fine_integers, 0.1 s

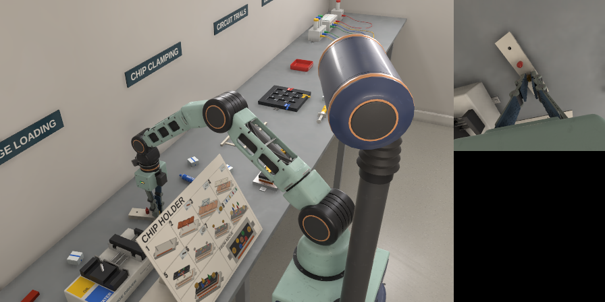R 632 -68 36, -1 0 -100, 1 -100 0, 11. Base. Camera -165 788 1011, 43 -72 -55, -87 -49 -4
63206,-6776,3618,31403,160,-95,1112,0,0,0

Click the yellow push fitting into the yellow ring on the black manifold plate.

63155,-6908,5118,31384,137,-162,0,-3,-19,-1
